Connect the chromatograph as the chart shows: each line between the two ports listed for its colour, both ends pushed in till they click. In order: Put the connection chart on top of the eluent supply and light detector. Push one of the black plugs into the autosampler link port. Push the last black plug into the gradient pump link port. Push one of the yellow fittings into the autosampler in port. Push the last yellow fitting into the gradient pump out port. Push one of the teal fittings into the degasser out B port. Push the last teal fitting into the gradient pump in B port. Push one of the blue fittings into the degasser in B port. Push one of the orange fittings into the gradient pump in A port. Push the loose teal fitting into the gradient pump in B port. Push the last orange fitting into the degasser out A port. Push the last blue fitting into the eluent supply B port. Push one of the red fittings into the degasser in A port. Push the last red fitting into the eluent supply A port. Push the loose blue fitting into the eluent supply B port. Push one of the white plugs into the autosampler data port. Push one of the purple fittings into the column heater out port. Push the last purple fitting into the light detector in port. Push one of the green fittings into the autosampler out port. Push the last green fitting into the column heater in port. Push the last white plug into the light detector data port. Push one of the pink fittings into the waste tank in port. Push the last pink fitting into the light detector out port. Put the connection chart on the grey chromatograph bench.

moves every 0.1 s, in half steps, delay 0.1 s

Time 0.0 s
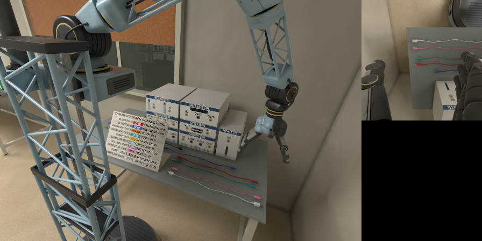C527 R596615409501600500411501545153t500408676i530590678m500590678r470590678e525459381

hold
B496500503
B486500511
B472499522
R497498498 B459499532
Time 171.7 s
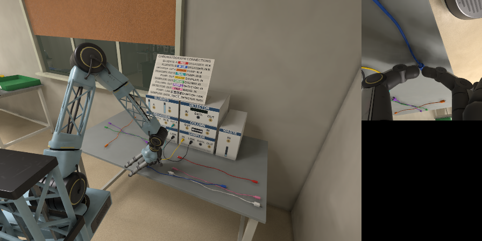C527 R457686467472592526419492441000t500485658i530624657m500508660r470625657e408530434

R500464500t500505500m500499500e483484478
R500476500t500502499
Rt500504497i500498502m500493495r500498502
Rt500509493i500495504m500484489r500493506
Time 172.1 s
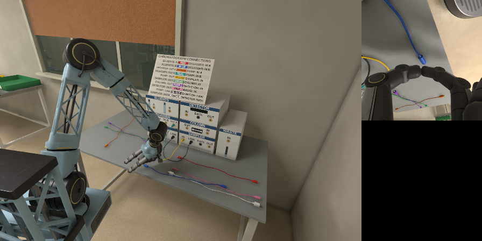C527 R457680466472592526419492441000t500488659i530624657m500508661r470625657e405528431

Rt500514490i500493506m500477483r500493506
R500500500500498500500t500515490i500494505m500476482r500494505
R501508502500490500500t500508494i500498502m500485488r500499501
R501518502500482500500t500497499i500504497m500501497r500504497
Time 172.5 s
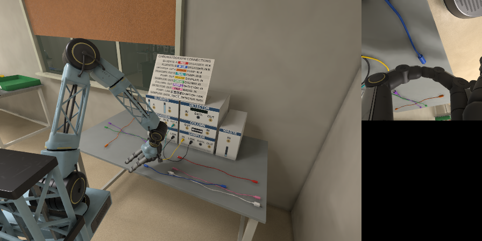C527 R457681466471592525420492440000t500489657i530618663m500506659r470618663e406528432

R503526503500474500500t500489502i500507494m500513500r500507494
R501530502500468500500t500489502m500514501
R501534502498470501500m500511502
R500536503498476501500r500503497
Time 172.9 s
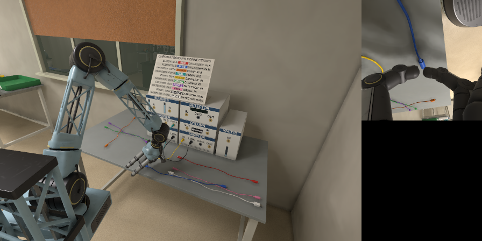C527 R457686467467592519434491425014t500480658i530624658m500517659r470622659e410534439

R501532502500486500500
R500524500
R500514500
hold
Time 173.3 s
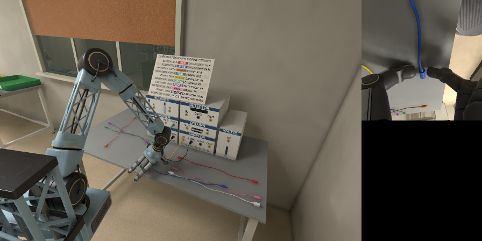C527 R457692467465592516441491420019t500478657i530624657m500520660r470622659e412537443

hold
hold
Rt500502502m500497500r500502498
Rt500504501m500495500
hold
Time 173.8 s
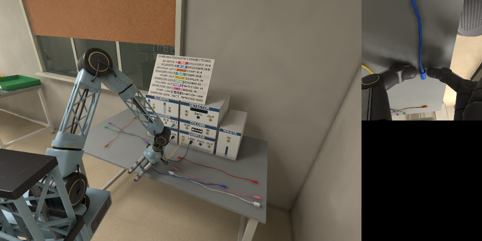C527 R457692467466593516441492420014t500480656i530624657m500518660r470622660e412537443

Rm500495500r500503497
Rt500502502m500495500
Rm500495500
Rt500502502m500495500
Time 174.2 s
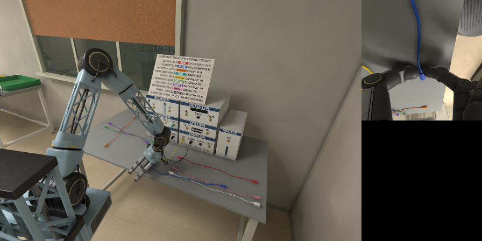C527 R458692467466593516441492420007t500483656i530624657m500513661r470621660e412537443

R496506498t500503499i500497503m500491495r500502498
Rt500508495i500494505m500483488r500499501
Rt500513492i500493506m500476482r500495504
Ri500492506r500493505
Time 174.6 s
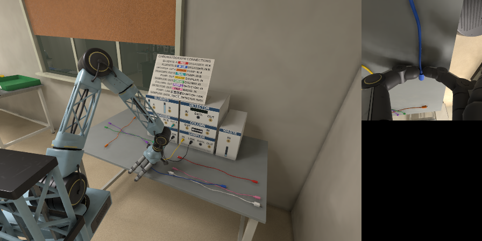C527 R457692467466593516441492420006t500483656i530619661m500512660r470618663e412537443

Rt500515492i500492506m500474482r500492506
Ri500492506r500492505
Ri500492505r500492505
R499502498i500492505r500494504
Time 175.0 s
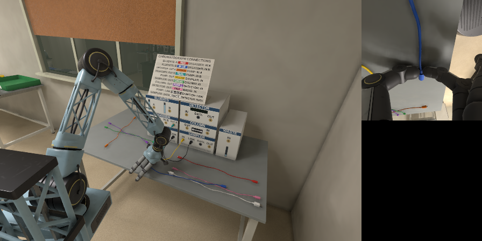C527 R457692467466592516441492420005t500483656i530610668m500512661r470608670e412537443

R499494498i500492505r500493504
R499486498i500492505
R499478498t500513493i500492504m500476483
R500474500t500510495i500493503m500480487r500495502
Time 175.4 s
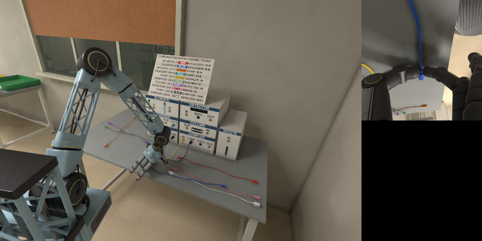C527 R457690467465592516441491420000t500486656i530600674m500507658r470601674e411535441

R500472500t500506498i500494503m500490495r500494503
R500468500i500495502m500491496
R498462501i500497501m500490495r500497501
R500468500i500499500
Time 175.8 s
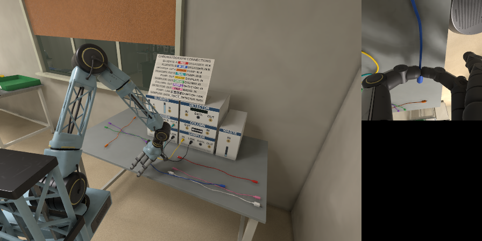C527 R457683467465592516441491420000t500486657i530593677m500507659r470595677e408531436

R500484500
Rt500504499i500504498m500493497r500503498
Rt500503499i500509496m500496498r500508496
Rt500503499i500513494r500512494
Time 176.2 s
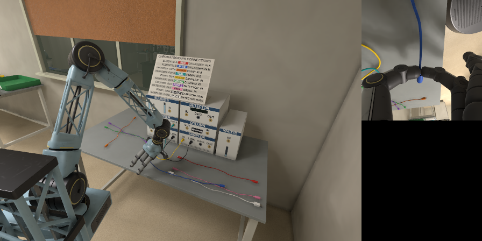C527 R457681467465592516441491420000t500485657i530597675m500508660r470598675e408530435

Ri500512494r500511494
R503494500i500509495r500509495
R514476501i500506496
R527454500r500504498
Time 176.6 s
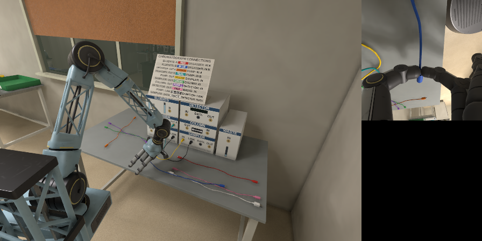C527 R458679467465592516441491420000t500485658i530610669m500508660r470610668e408530434

R540430500501498502500
R548418500500488500500r500501499
R550420499499460498500i500501499r500502498
R544430501499436498500i500502498
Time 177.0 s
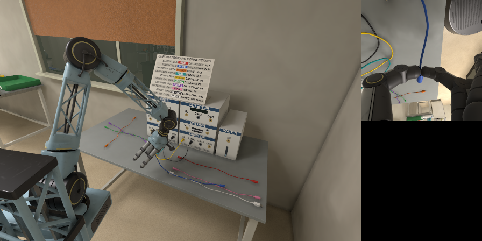C527 R467663467464593511451492413000t500485658i530612667m500508660r470612667e408526427

R540440503497426500500i500503498e512510514
R537446502497426500500i500503498r500502499e509512516
R531452505499426498500r500502499e506508513
R531456505499424498500i500502499r500502499
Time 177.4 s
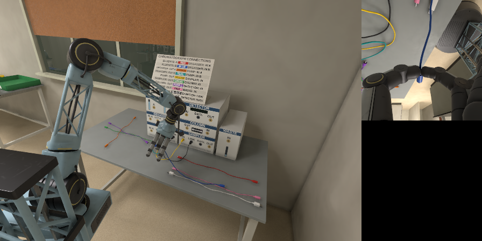C527 R475651467465593491502491400000t500485658i530615665m500508660r470615665e410527429

R531458505500424497500
R528460508500426497500r500501499
R528460508500426497500r500502498
R526464509500426497500i500501499r500501499
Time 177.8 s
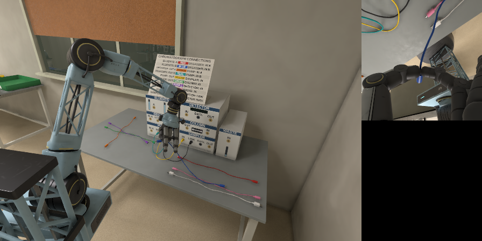C527 R482642467477594475554491416000t500485658i530617664m500508660r470617664e410527429

R526466509500426497500
R526466509500428497500
R526466512503428497500i500499500r500499501
R525468513503426497500
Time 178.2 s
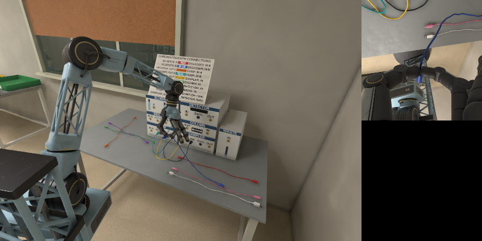C527 R488635470495595468590490456000t500485658i530617663m500508660r470618663e409524424

R522468513503426497500
R520470517502428499500
R517470520502428499500
R511472525504426499500
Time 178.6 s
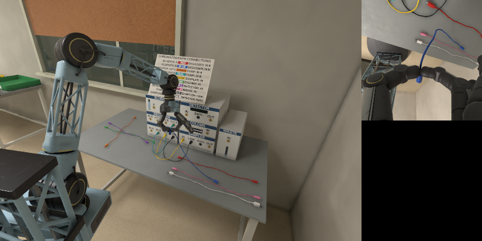C527 R493628473512595471599490509000t500485658i530616663m500508660r470617664e408521417

R501478531506426500500
R495486534504428499500
R486494536504428499500
R479498534504426502500
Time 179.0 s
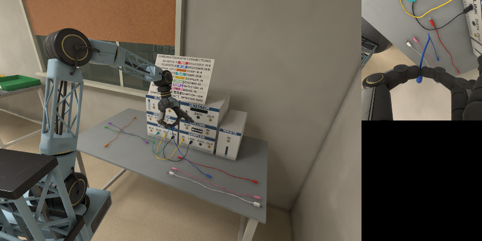C527 R492625480525596485580489559000t500485658i530616663m500508660r470617664e406517408

R475502532504426502500
R475508532504428502500
R472510532503428503500
R471512531503428503500
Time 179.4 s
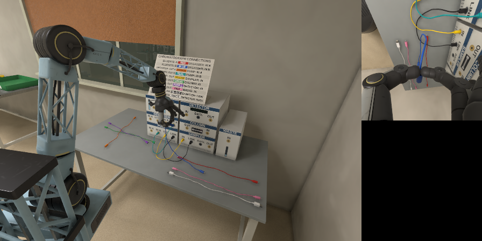C527 R487626488528596501538489592000t500485658i530616663m500508660r470617664e406515401

R473514529504428505500
R473514529504430505500
R475516530503432503500
R475518530503432503500
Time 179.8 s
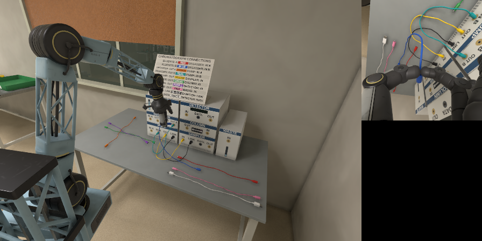C527 R481629495522596515487488598000t500485658i530616663m500508660r470617664e407514398

R475522530501434504500
R475522530501434504500
R477526531501434504500
R478530533501434504500
